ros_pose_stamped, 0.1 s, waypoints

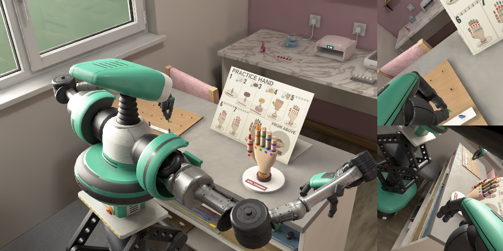R 329 -528 176, 1 0 -100, -6 100 0, 65, tips 15 7 124, 24 87 126, 7 87 125, -10 41 66, -21 39 60. L 425 303 101, 0 0 -100, -98 -22 -1, 0, tips 15 -38 125, 17 -51 125, 6 -44 63, -10 -42 57, -22 -40 52. Base. Camera -523 -998 1037, 54 66 -52, 75 -65 -5
right_pose: {position: {x: 0.3294, y: -0.5283, z: 0.1757}, orientation: {x: -0.032, y: 0.999, z: 0.001, w: 0.006}}
right_gripper: {position: 0.0654}
right_thumb: {thumb_x: 0.0146, thumb_y: 0.0069, thumb_z: 0.1240}
right_index: {index_x: 0.0237, index_y: 0.0873, index_z: 0.1255}
right_middle: {middle_x: 0.0067, middle_y: 0.0874, middle_z: 0.1254}
right_ring: {ring_x: -0.0096, ring_y: 0.0406, ring_z: 0.0662}
right_little: {little_x: -0.0214, little_y: 0.0390, little_z: 0.0597}
left_pose: {position: {x: 0.4251, y: 0.3033, z: 0.1009}, orientation: {x: -0.781, y: 0.625, z: -0.001, w: 0.003}}
left_gripper: {position: 0.0000}
left_thumb: {thumb_x: 0.0152, thumb_y: -0.0385, thumb_z: 0.1248}
left_index: {index_x: 0.0171, index_y: -0.0505, index_z: 0.1253}
left_middle: {middle_x: 0.0064, middle_y: -0.0445, middle_z: 0.0631}
left_ring: {ring_x: -0.0097, ring_y: -0.0415, ring_z: 0.0569}
left_little: {little_x: -0.0215, little_y: -0.0403, little_z: 0.0517}
base: {forward: 0.0000, left: 0.0000, turn_left: 0.000}

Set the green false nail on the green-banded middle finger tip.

right_pose: {position: {x: 0.3297, y: -0.5285, z: 0.1754}, orientation: {x: -0.036, y: 0.999, z: 0.004, w: 0.003}}
right_gripper: {position: 0.0651}
right_thumb: {thumb_x: 0.0147, thumb_y: 0.0067, thumb_z: 0.1240}
right_index: {index_x: 0.0237, index_y: 0.0875, index_z: 0.1255}
right_middle: {middle_x: 0.0067, middle_y: 0.0875, middle_z: 0.1254}
right_ring: {ring_x: -0.0097, ring_y: 0.0406, ring_z: 0.0653}
right_little: {little_x: -0.0217, little_y: 0.0400, little_z: 0.0583}
left_pose: {position: {x: 0.4402, y: 0.2556, z: 0.1252}, orientation: {x: -0.780, y: 0.626, z: 0.001, w: 0.002}}
left_thumb: {thumb_x: 0.0161, thumb_y: -0.0503, thumb_z: 0.1212}
left_index: {index_x: 0.0177, index_y: -0.0453, index_z: 0.1230}
left_middle: {middle_x: 0.0064, middle_y: -0.0444, middle_z: 0.0630}
left_ring: {ring_x: -0.0107, ring_y: -0.0424, ring_z: 0.0560}
left_little: {little_x: -0.0212, little_y: -0.0402, little_z: 0.0517}
base: {forward: 0.0000, left: -0.0004, turn_left: 0.000}
